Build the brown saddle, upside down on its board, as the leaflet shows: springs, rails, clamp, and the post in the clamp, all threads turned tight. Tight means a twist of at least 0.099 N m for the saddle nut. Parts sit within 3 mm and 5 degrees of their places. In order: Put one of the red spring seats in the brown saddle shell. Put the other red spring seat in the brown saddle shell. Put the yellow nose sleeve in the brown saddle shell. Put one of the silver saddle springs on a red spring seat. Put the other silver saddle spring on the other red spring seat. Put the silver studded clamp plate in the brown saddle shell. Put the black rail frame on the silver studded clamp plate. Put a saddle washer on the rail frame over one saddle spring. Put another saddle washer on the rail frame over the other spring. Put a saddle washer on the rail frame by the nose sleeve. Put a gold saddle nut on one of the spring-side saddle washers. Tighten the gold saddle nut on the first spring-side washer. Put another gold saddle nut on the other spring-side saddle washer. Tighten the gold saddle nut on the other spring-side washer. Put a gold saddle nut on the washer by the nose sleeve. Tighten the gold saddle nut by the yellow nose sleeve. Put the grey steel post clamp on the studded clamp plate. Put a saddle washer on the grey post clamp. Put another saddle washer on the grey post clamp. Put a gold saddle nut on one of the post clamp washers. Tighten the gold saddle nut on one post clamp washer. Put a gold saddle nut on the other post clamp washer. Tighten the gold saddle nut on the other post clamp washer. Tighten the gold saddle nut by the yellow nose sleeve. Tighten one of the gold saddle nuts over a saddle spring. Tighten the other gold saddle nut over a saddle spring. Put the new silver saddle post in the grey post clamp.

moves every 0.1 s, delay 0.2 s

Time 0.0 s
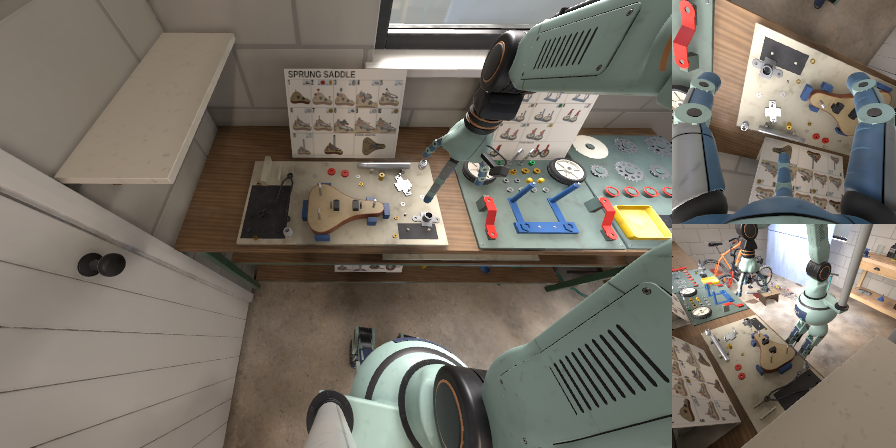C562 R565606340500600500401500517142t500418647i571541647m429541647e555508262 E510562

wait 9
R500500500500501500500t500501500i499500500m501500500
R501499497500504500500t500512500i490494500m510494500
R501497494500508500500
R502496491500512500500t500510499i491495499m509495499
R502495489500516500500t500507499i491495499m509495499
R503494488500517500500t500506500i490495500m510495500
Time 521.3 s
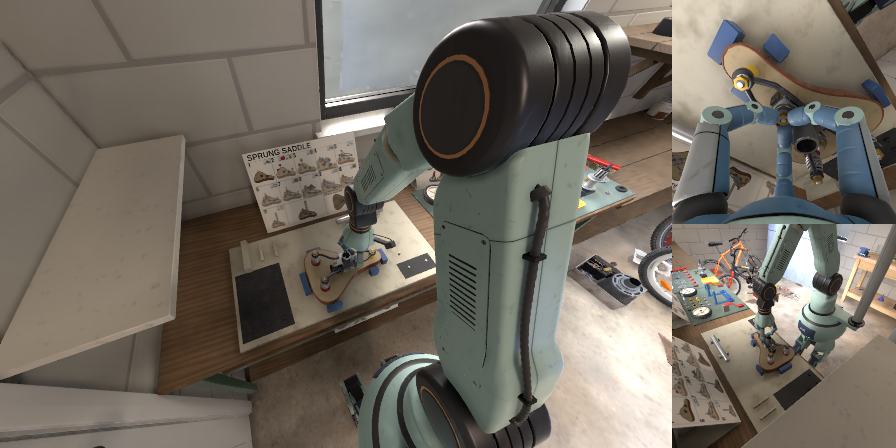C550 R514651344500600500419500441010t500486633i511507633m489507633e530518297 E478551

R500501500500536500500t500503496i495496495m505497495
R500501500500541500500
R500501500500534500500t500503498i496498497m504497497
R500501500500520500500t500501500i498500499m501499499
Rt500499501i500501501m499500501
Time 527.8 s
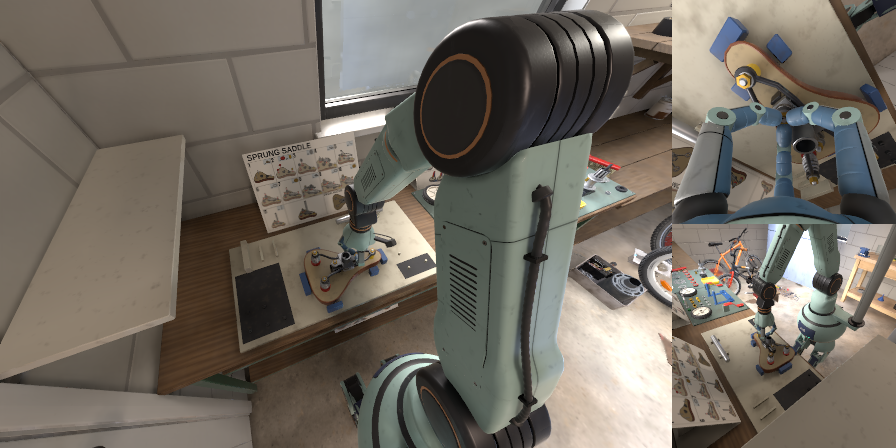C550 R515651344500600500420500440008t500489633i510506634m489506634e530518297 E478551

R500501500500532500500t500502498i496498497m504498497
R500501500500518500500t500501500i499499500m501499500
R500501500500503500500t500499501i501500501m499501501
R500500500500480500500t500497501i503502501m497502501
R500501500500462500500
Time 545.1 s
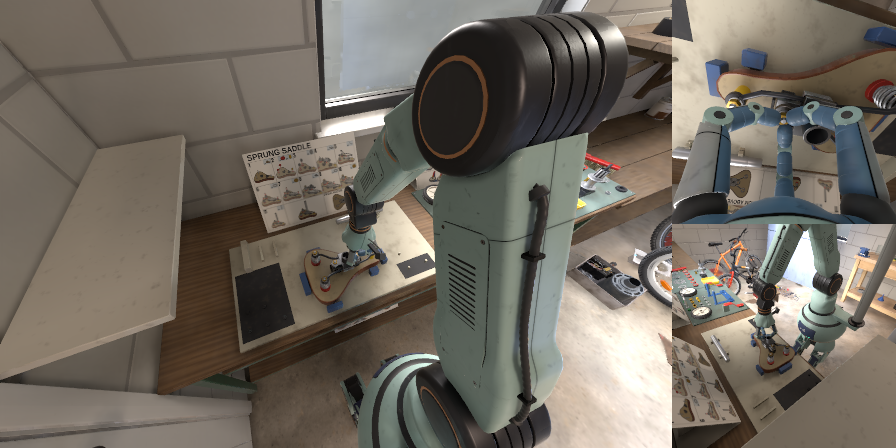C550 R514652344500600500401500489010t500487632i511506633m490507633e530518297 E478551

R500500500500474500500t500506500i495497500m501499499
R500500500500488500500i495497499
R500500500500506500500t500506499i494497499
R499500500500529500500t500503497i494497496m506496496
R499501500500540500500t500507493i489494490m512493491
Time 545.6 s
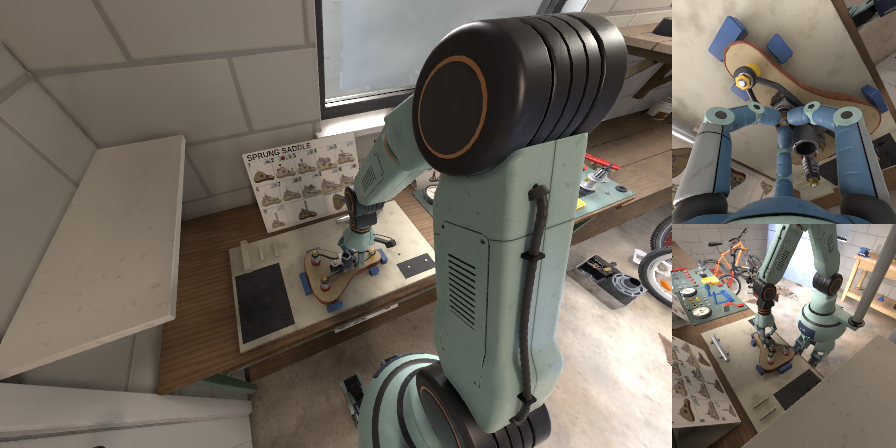C550 R515652344500600500421500439010t500488634i511506634m488508634e530518297 E478551

R499501500500537500500t500508493i488493489m512493491
R500501500500526500500t500505497i494496495m506497496
R500500500500512500500t500500501i500499501m500501500
R500500500500494500500t500498501i503501501m498503500
R500501500500472500500t500496501i504502501m497503501
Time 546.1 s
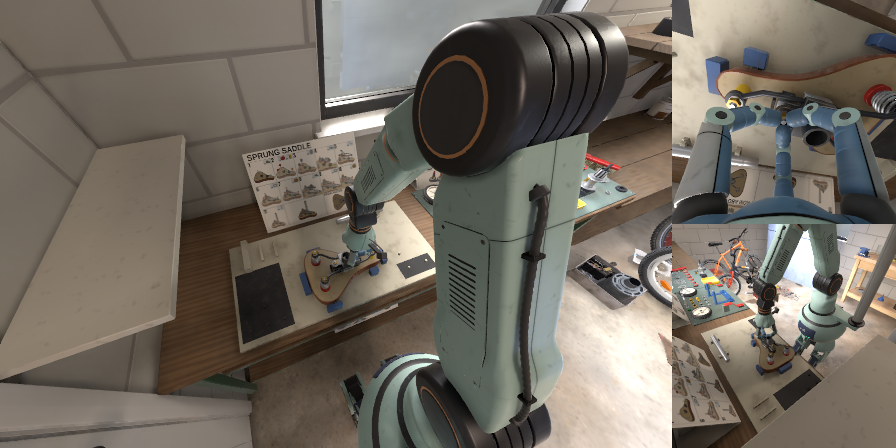C550 R514652344500600500400500491008t500488632i509506633m489506632e530518297 E478551

R500501501500460500500
R500501501500463500500m500500501
R500500500500473500500t500506499i494496499m504497500
R500500500500487500500i494496499
R500500500500506500500t500506499i497498498m505497499
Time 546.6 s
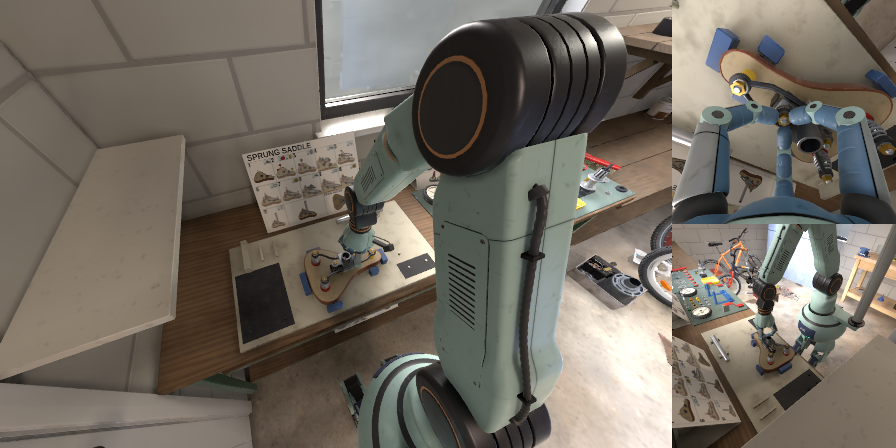C550 R514652344500600500411500454015t500485634i513508634m486508633e530518298 E478551

R500500500500529500500t500504497i494496495m505497496
R500501500500540500500i494496494
R500501500500537500500t500503496
R500500500500526500500i494497496
R500500500500513500500
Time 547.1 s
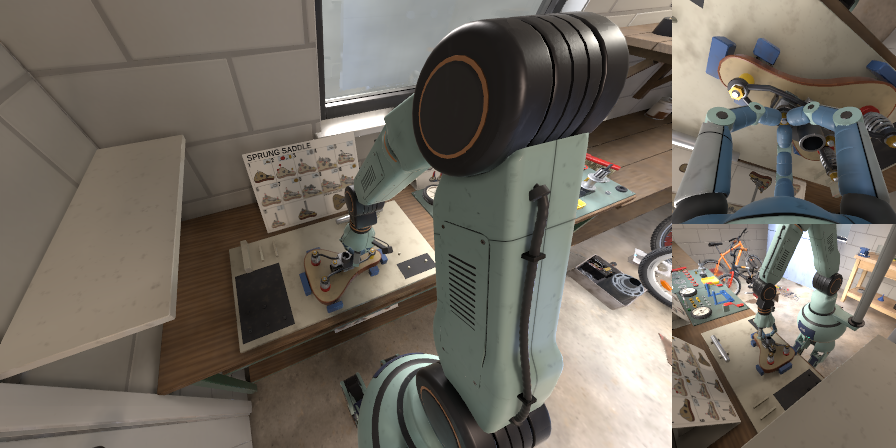C550 R515652344500600500407500463009t500488634i511506634m489507633e530518297 E478551

hold
Rt500504498i493498496m505496496
Rt500505497i492497495m506495495
Rt500503499i496498498m503497498
R500500500t500500499i499500500m501500500
R500500500500490500500t500498500i502501500m498501500
R500500500500471500500
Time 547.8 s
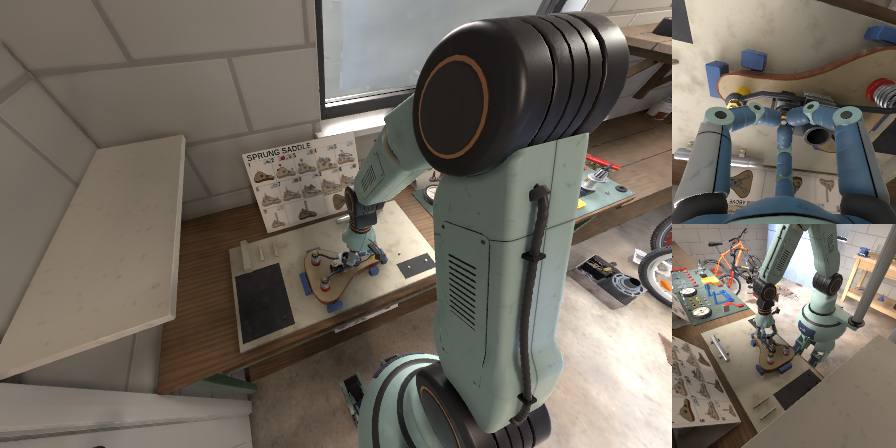C550 R515652344500600500400500494009t500488633i511506633m489507633e530518297 E478551

R500500500500461500500
R500500500500463500500
R500500500500473500500t500505500i495498500m504497500
R500500500500487500500
R500500500500506500500t500505500i495498500m504497500
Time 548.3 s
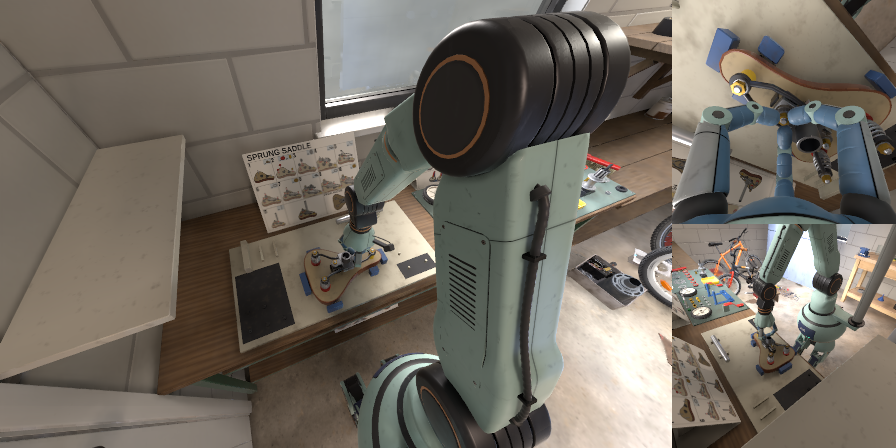C550 R515652344500600500412500453013t500486633i513506633m487508633e530518297 E478551

R500500500500529500500t500502498i497498497m502498497
R500501500500540499500t500503497i494497495m505496496
R500501500500539499500
R500501500500528500500t500502499i497498498m503498498
R500501500500513501500t500500501i500500501m501501501
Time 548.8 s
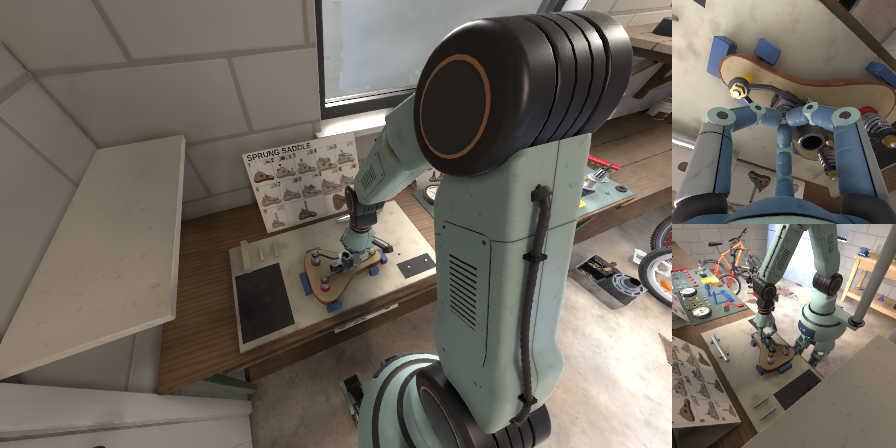C550 R515651344500600500408500461008t500489633i510506634m489507633e530518297 E478551

R500501500500494500500t500498501i502501501m498502501
R500501500500472500500t500496501i504502501m497503501
R500501500499460500500m497502500
R500500500499463500500m499501500
R500500500500473500500t500507499i494497499m505496499
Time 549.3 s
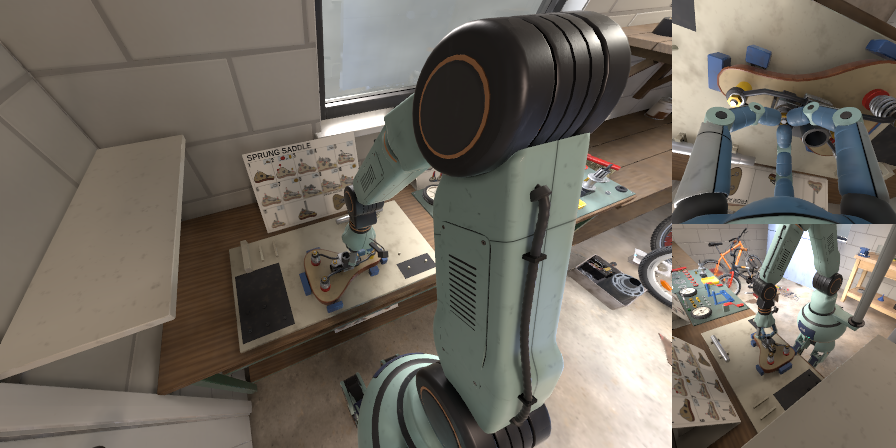C550 R515651344500600500403500474011t500487633i511507634m488508634e530518297 E478551

R500500500501487500500t500507499
R500500500500506500500t500506499m505496499
R500500500500529500500t500503497i496497496m504498496
R500501500500541500500t500504496i494496495m506496495
R499501500500538500500i494497494
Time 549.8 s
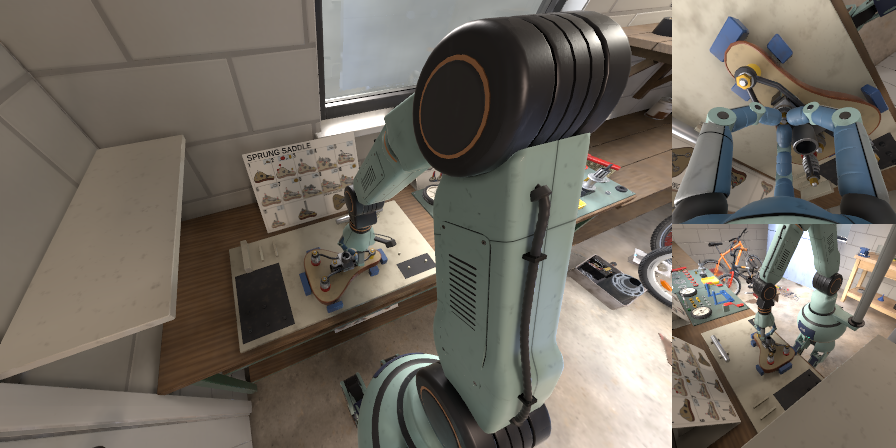C550 R515651344500600500420501440009t500488634i511506635m489507634e530518297 E478551

R500501500500527500500t500502499i496499498m503498498
R500501500500513500500t500501500i499501500m500500501
R500501500500494500500t500498501i501502501m498501501
R500501500500472500500t500496501i503503501m496502501
R500501500500460500500
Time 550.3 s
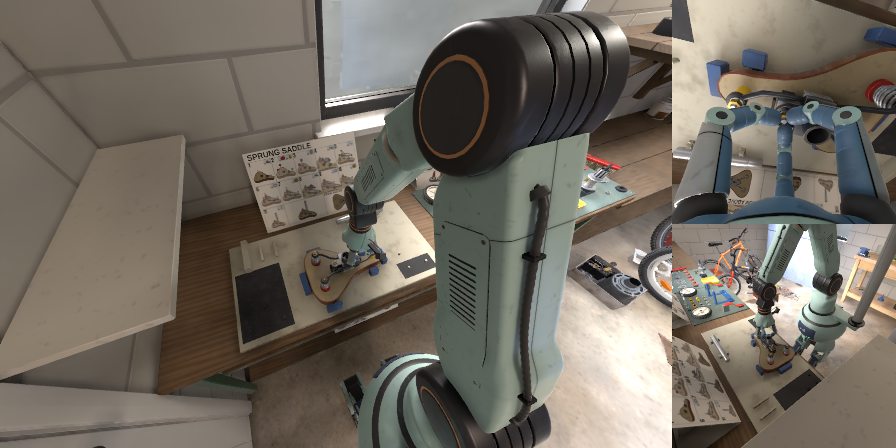C550 R515651344500600500400500493009t500488633i511505634m489507633e530518297 E478551

R500501500500463500500
R500500500500474500500t500507498i493496498m506496498
R500500500500487500500i493496498m506496498
R500499500500506500500i493496498m506496499
R500500500500529500500t500502498i496498497m502498498
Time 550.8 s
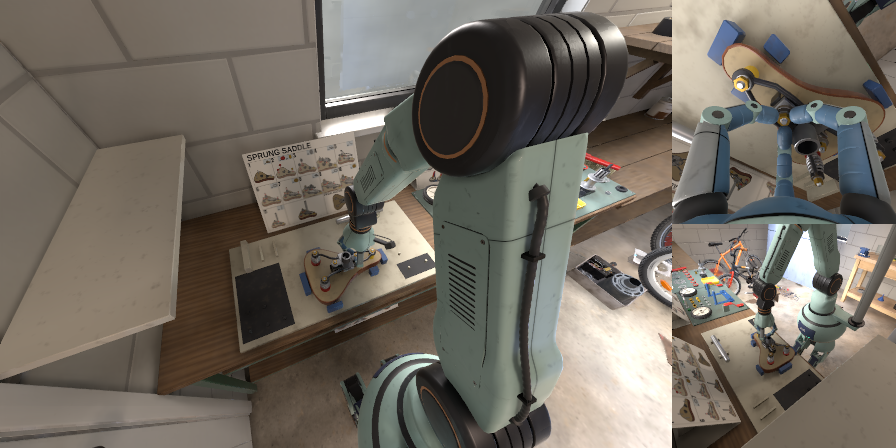C550 R515652344500600500419500441014t500486634i513507635m487509634e530518297 E478551

R499501500500540500500t500504496i494496494m505496495
R499501500500538500500
R500500500500527500500t500503499i497498498m503498498
R500500500500512500500t500500501i500500501m500501501
R500501500500493500500t500498501i502501501m498502501
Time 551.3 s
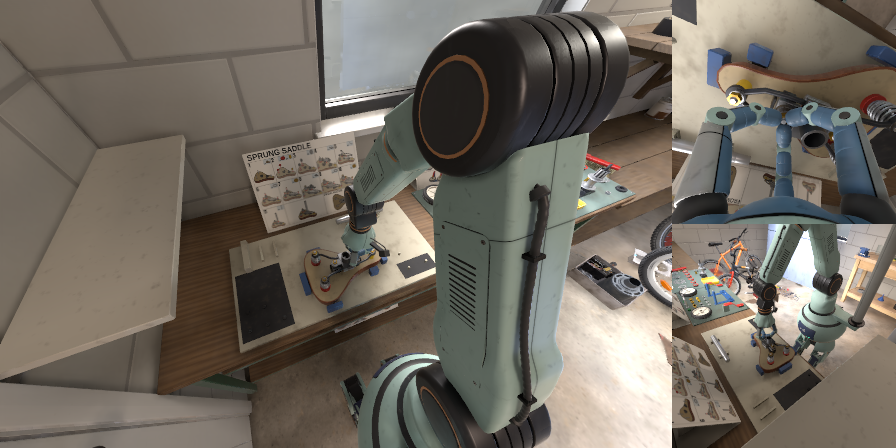C550 R514651344500600500401500483007t500488633i509506633m489506633e530518297 E478551

R500501500500471500500t500496500i504502501m496503501
R500501500499460500500t500496500
R500500501500462500500m498501500
R500500501500474500500t500506499i494496498m506496498
R500500500500488500500i493496498m506496498
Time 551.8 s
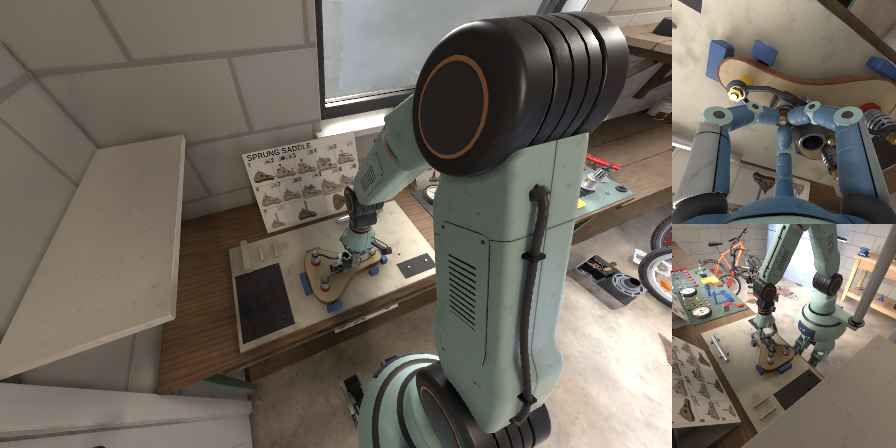C550 R514652344500600500406500466013t500486634i512507634m487508634e530518298 E478551

R500500499500507500500
R500500500500529500500t500502498i496498497m503498498
R500501500500540500500t500504496i494496494m505497495
R500501500500538500500
R500501500500527500500t500502499i496498498m503498498
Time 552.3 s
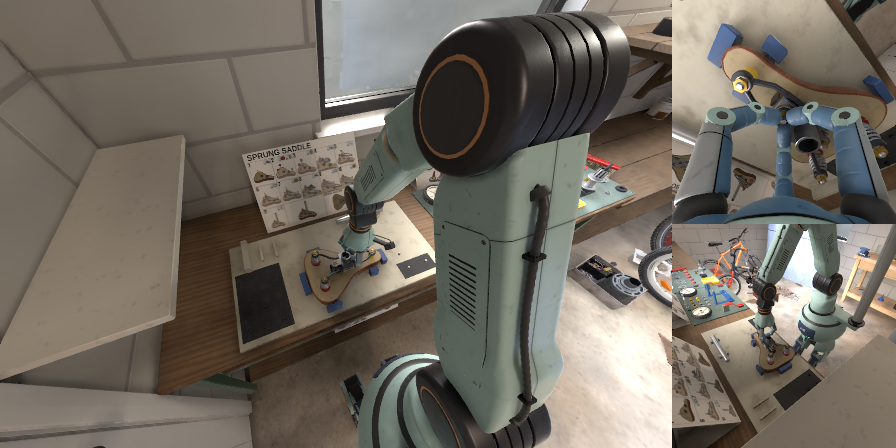C550 R515651344500600500411500455009t500488634i511506635m489507634e530518297 E478551

R500500500500513500500t500500501i499500501m500500501
R500500500500494500500t500498501i501501501m498501501
R500501500500471500500t500496500i503502500m497502500
R500501500500460500500i503502500
R500500500500462500500t500498500m499500500
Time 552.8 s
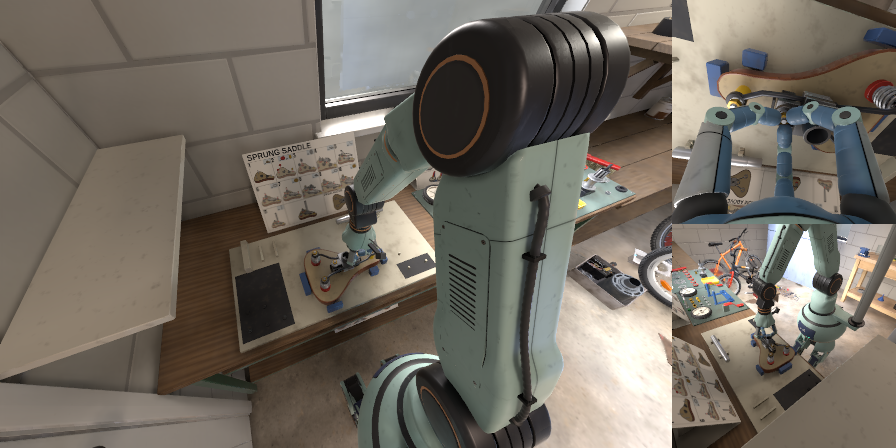C550 R515651344500600500400500492009t500488633i511506634m489507633e530518297 E478551

R500500500500474500500t500506499i494497498m505496499
R500500500500488500500m505496499
R500500500500506500500t500506499m505497499
R500500500500529500500t500501499i497499498m502498498
R500501500500540500500t500503497i495497496m505497496
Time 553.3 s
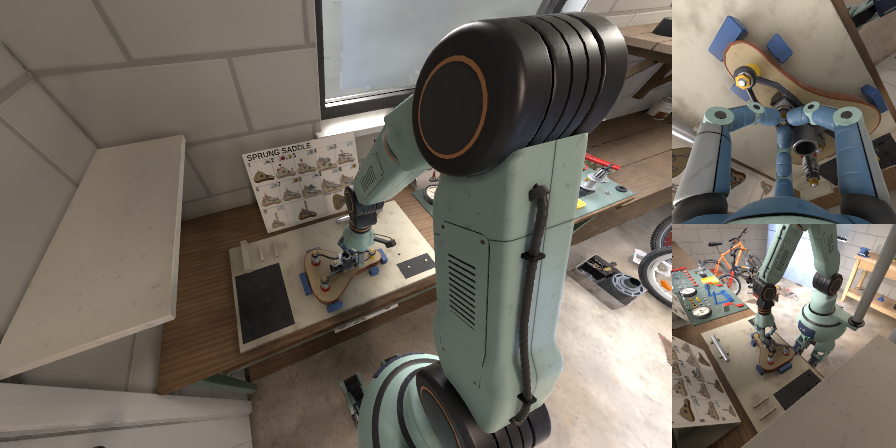C550 R515652344500600500421500439008t500488633i510506633m489507633e530518297 E478551

R500501500500538500500
R500501500500527500500t500502499i497498498m503498498
R500501500500513500500t500500501i500500501m501500500
R500501500500494500500t500498501i502501501m498501501
R500501500500471500500t500496500i503502500m497502500
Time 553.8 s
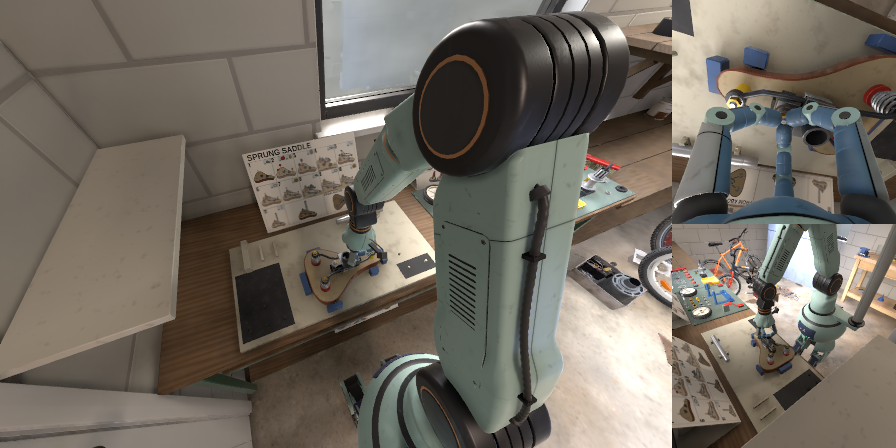C550 R515651344500600500401500487008t500488633i510505633m489506633e530518297 E478551

R500501500500459500500t500497500
R500500500500463500500i502501500
R500500500500474500500t500506500i495497500m505497500
R500500500500487500500m505497500
R500500500500506500500t500503500i495497499
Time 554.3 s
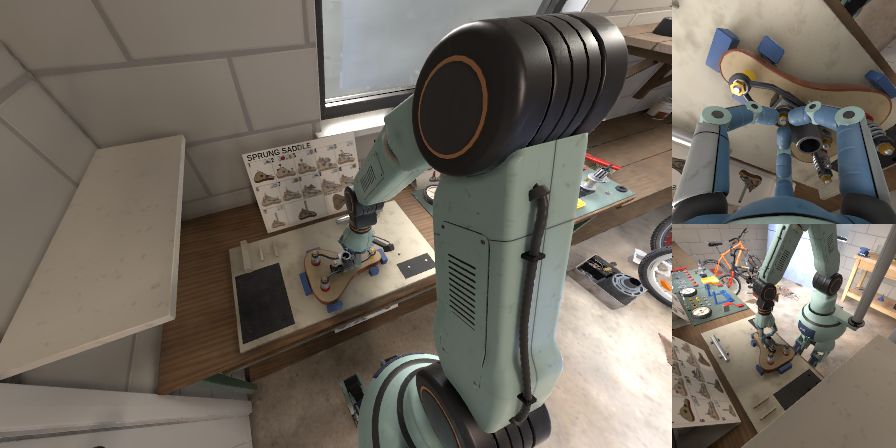C550 R514652344500600500412500453014t500485633i512507633m487508633e530518297 E478551

R500500500500529500500t500503497i496498496m503498497
R500501500500540500500t500504496i494497494m505497495
R500501500500538500500m505496495
R500501500500527500500
R500500500500513500500i493497495m506495495
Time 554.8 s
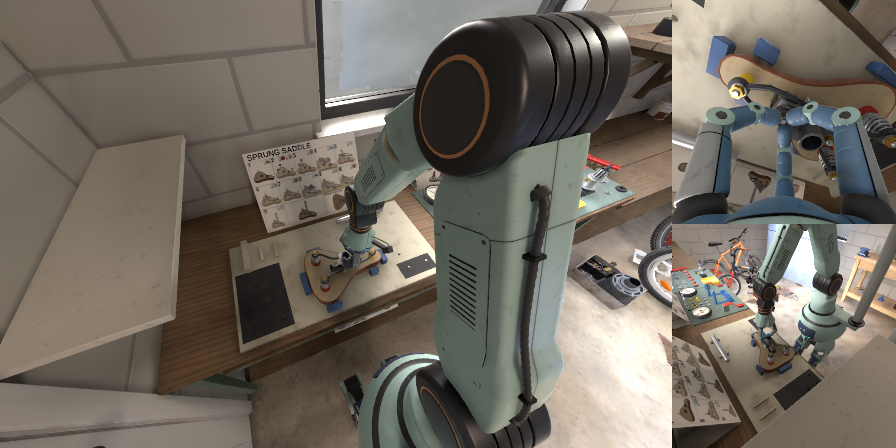C550 R515651344500600500408500462009t500488633i510506634m489507634e530518297 E478551

Rt500505497i492496495
Rt500506496i491496494m507494494
hold
Rt500503498i495497497m504496497
R500501501t500501500i499500500m501500500
R500501501500491500500t500498500i502501500m498501500
R500501501500472500500t500497500
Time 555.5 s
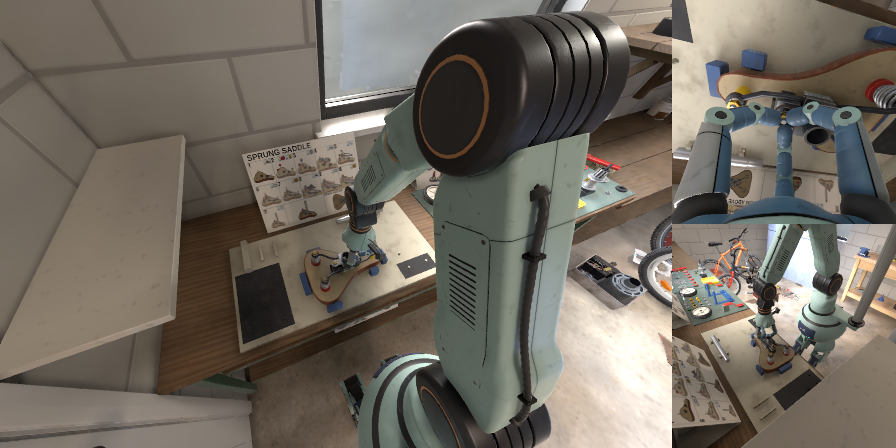C550 R515652344500600500400500493009t500488633i511506633m489507633e530518297 E478551

R500501500500460500500
R500500500500463500500t500499500
R500500500500474500500t500506500i499500500m504497500
R500500500500488500500t500506500
R500500500500506500500t500505500m505497500
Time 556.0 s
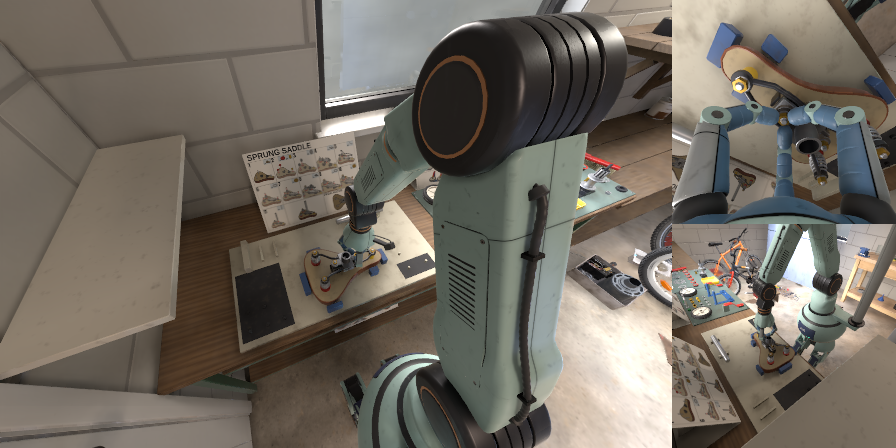C550 R514652344500600500417500444013t500485633i512507633m487508633e530518298 E478551

R500500500500529500500t500502498i497498498m502498498
R500501499500540500500t500504496i494497496m505496495
R500501499500537500500t500505496m505495495
R500500500500526500500t500503498i497498498m503498498
R499500500500512500500t500500501i501500501m501501501
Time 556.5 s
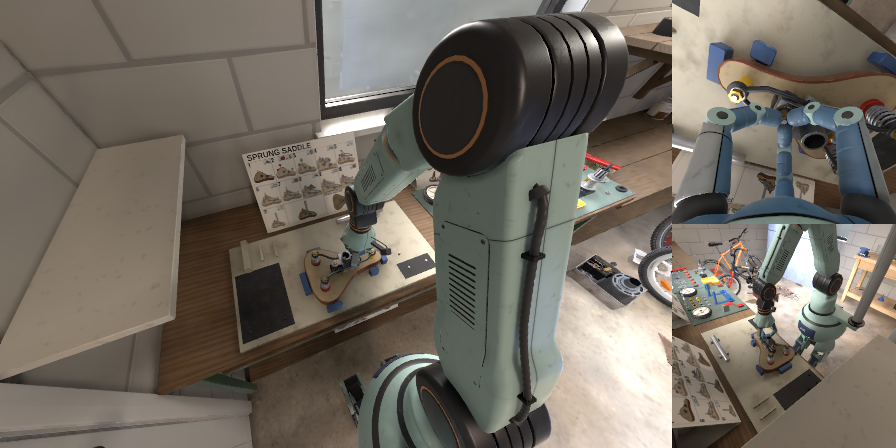C550 R515652344500600500403500477008t500489633i511506633m490506633e530518297 E478551

R499501500500493500500t500498501i503501501m499502501
R500501500499471500500t500496501i504502501m497503501
R500501500499460500500i503501500
R500500500500463500500t500498500i501500500
R500500500501474500500t500507499i495497500m505496499
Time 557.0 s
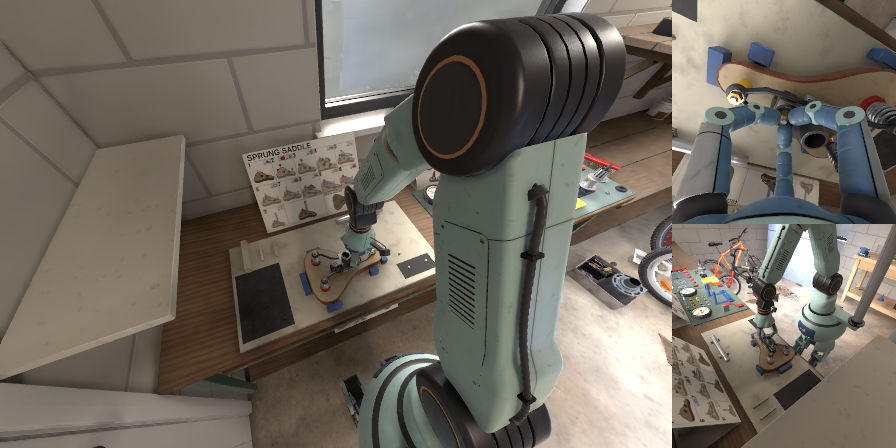C550 R514652344500600500403500474011t500487634i512507633m489507634e530518298 E478551

R500500500500487500500t500507499i495497500
R500500500500506500500t500506499i495497499
R499500500500529500500t500503497i496498497m504497497
R499501500500541500500t500504496i494497495m506496495
R500501500500538500500m505496495
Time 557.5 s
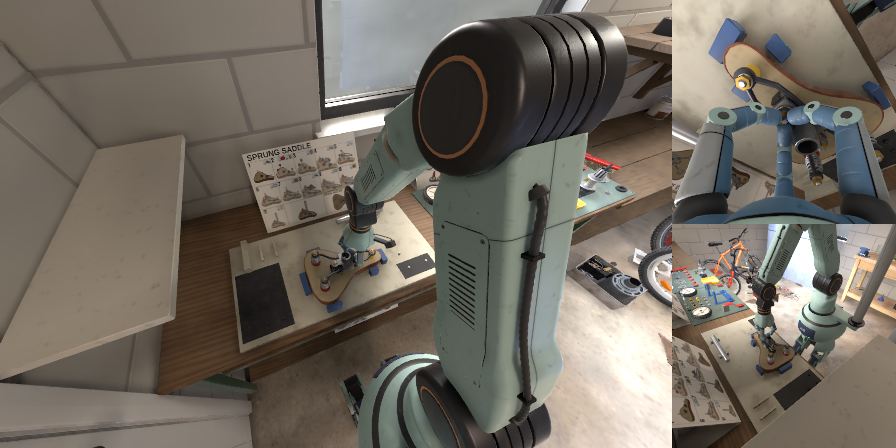C550 R515651345500600500415500447009t500489635i512506634m489507635e530518297 E478551

R500501500500527500500t500503498i496499498m503498498
R500501500500513500500t500500501i499500500m500500501
R500501500500495500500t500498501i502501501m498501501
R500501500500472500500t500496500i504502500m496502500
R500501500500460500500t500496500
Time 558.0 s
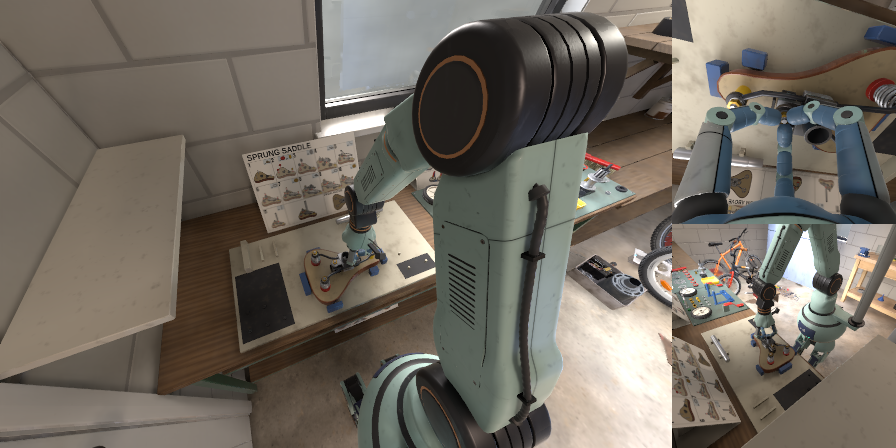C550 R514652345500600500400500492009t500488634i512506634m490507634e530518298 E478551

R500501500500462500500i502501500
R500500500500473500500t500507499i494498499m505496499
R500500500500487500500t500507499i494498499
R500500500500506500500t500506499i494498499
R500500500500529500500t500501499i498500499m502499499
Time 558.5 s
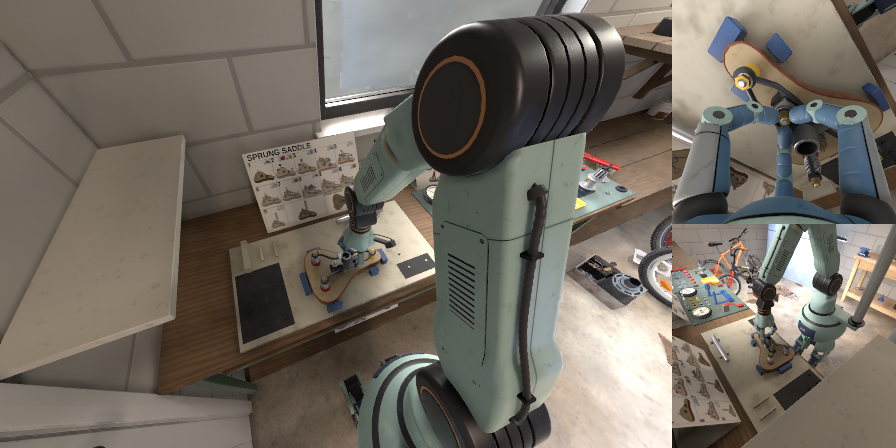C550 R515652344500600500421500439011t500487634i513507633m488507634e530518298 E478551

R500500500500540500500t500504496i494497495m506496495
R500500500500538500500
R500501500500526500500i495497496
R499501500500512500500t500505497
Ri494496496m506496495
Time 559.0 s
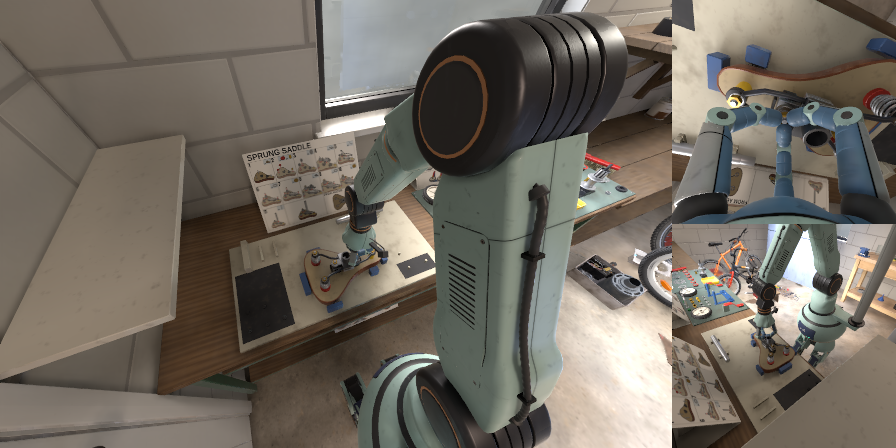C550 R515652345500600500401500487007t500489633i511506633m490506633e530518298 E478551

Rt500506497m507496495
Rt500506496i493495495m508496494
Rt500504498i496497497m505498497
Rt500501500i499500500m501500500
R500500500500492500500t500498500i502501500m498501500
R500501500500477500500t500496500i504502500m496502500
R500501500500473500500t500492500i507504500m493504500
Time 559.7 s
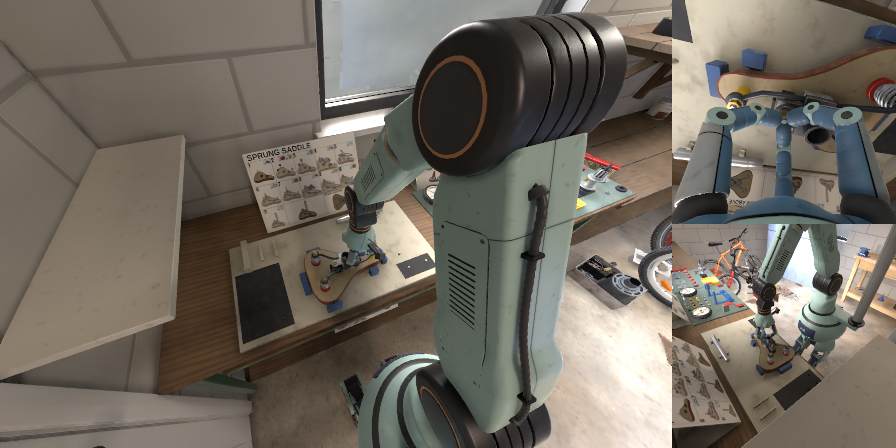C550 R514652344500600500400500492008t500489633i511506633m490506633e530518298 E478551

R500500500500484500500i505503500m495503500
hold
hold
hold
hold
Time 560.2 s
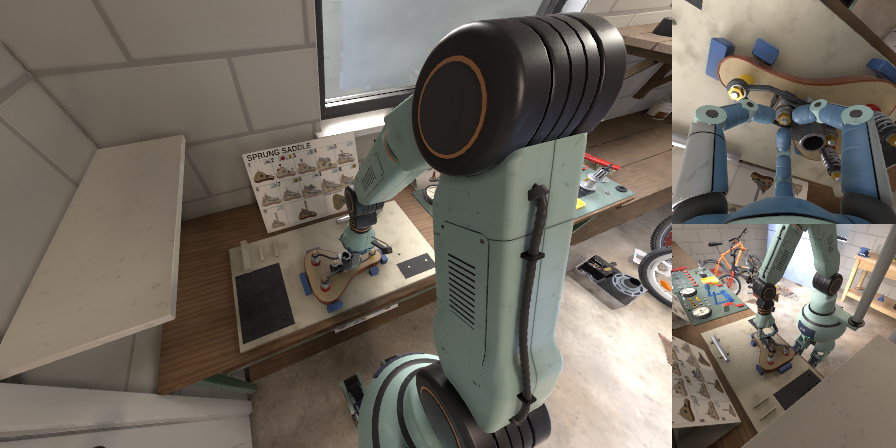C550 R514652344500600500407500464022t500481633i516509633m484509633e530518298 E478551

Rt500502499i499499499m502499499
R499500500500499500500t500506497i494496496m507496496
R499500500500496500500t500502499i498499499m503499499
R499500500500491500500t500505497i493496496m507496495
R500500500500482500500t500499501i500500501m500500501
R500500500500476500500t500503499i496498498m504497498
R500500500500484500500t500502502i499500503m501500503
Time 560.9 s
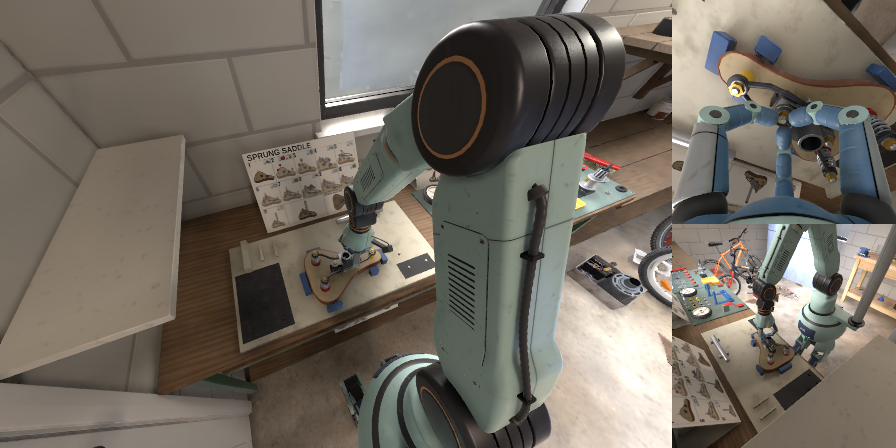C550 R514652344500600500411500455011t500485630i512507630m489506630e530518298 E478551

R500500500500498500500t500503502i498499503m502499503
R500500500500520500500t500498502m502499503
R500501500500538500500i497498501m503498501
R500502500500540500500i496498501m503498501
R500502500500532500500t500500499i504503501m494503501
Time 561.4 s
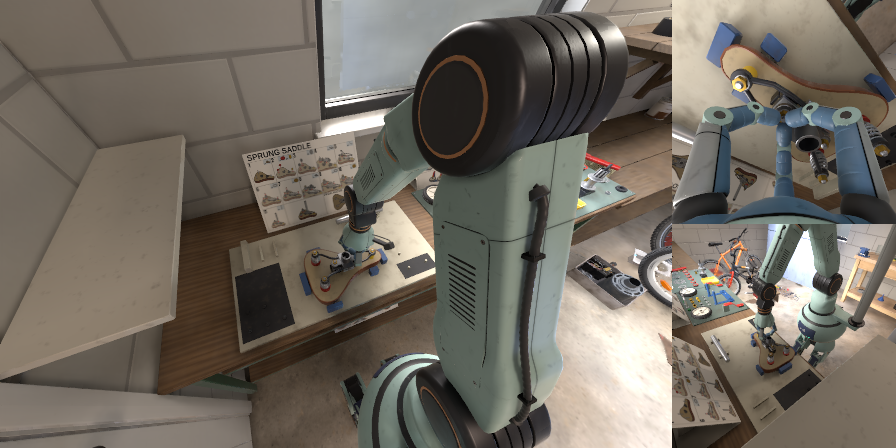C550 R514651345500600500410500456006t500486633i509505632m492505632e530518297 E478551

R501502500499519500500t500501500i505504501m492504501
R501502500499503500500i506505501m491505501
R500502500500481500500i506504501
R500501500500463500500i504503502m498501501
R500500500500461500500i500500501m502499500
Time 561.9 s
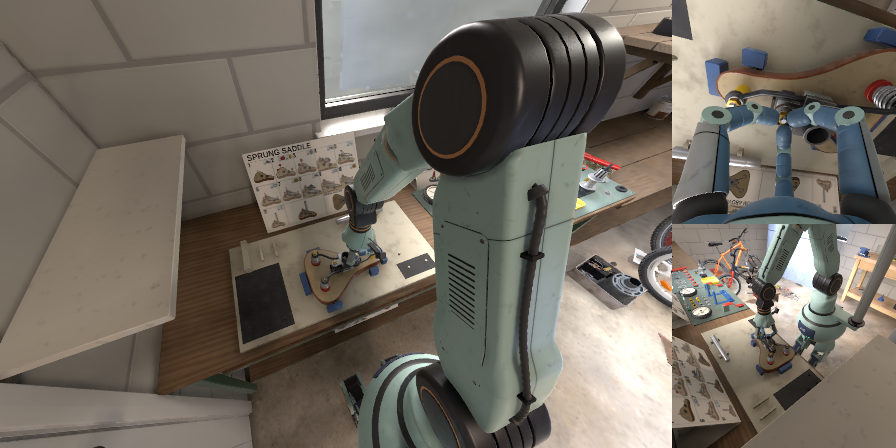C550 R514652344500600500401500487014t500486633i512507632m486508633e530518298 E478551

R500500500500469500500t500506500i496497500m505497500
R500500500500482500500
R500500500500498500500t500500499i495497499m505497499
R499500500500520500500t500499499i499500500m503499500
R499501500500538500500t500505496i495497496m505497496
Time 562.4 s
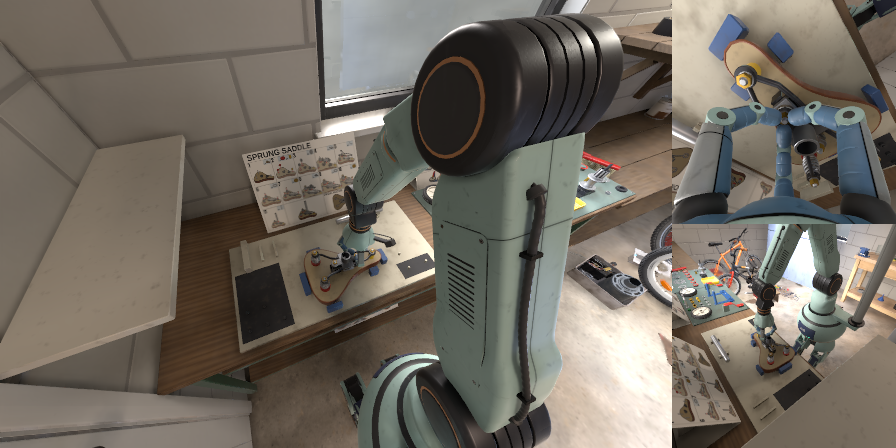C550 R514652345500600500421500439010t500488634i512507633m489506633e530518298 E478551

R500501500500540500500
R500501500500533500500t500504499i497498498m502498498
R500501500500519499500t500501500i499500500m500499500
R499501500500503499500t500497500i501501500m498501501
R499501500500481500500t500496500i502502500m498501501
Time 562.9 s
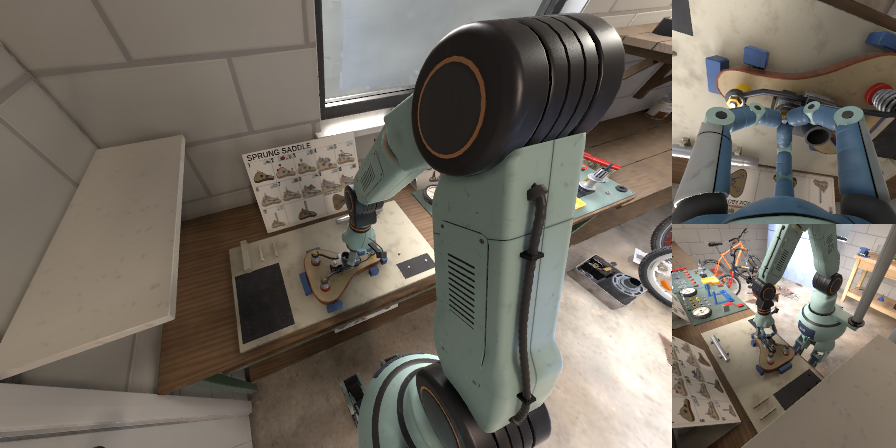C550 R514652345500600500400500491008t500489632i511506632m491506632e530518298 E478551

R500501500500463501500
R500500500500461501500t500499500m497502500
R500500500500468500500t500505500i496498500m505497500
R500500500500483500500m505497499
R500500500500498500500t500505500m505497500
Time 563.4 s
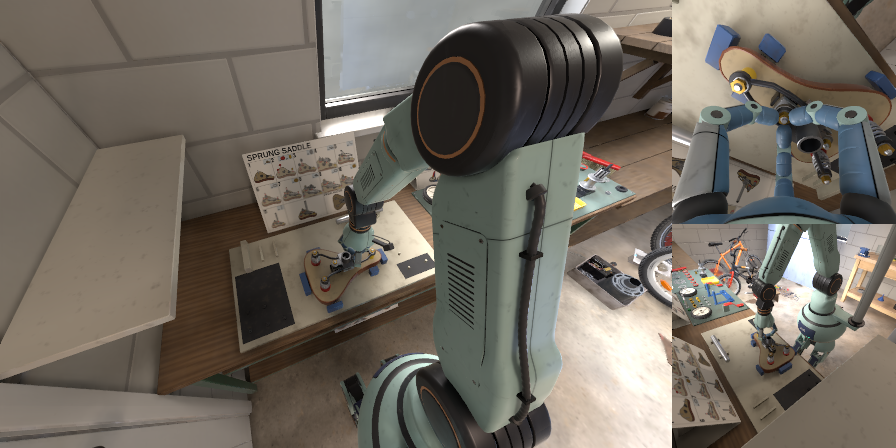C550 R514652345500600500415500447013t500485632i513508632m488507633e530518298 E478551

R500500500500520500500t500502498i497498497m503498497
R500501499500538500500t500503496i495497495m505497495
R500501499500539500500
R500501500500532499500t500504497
R500501500500518499500i494497496m505497496
